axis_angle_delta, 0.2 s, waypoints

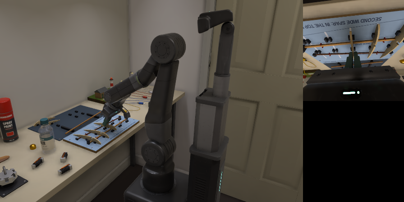R 413 -81 47, 50 -2 -87, 3 100 0, 3. Base. Camera -333 798 617, 44 -82 -37, -88 -48 1

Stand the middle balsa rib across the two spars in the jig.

position: 0.1 -0.1 -0.1; gripper: 0.0
base: 0.0 0.0 0.0
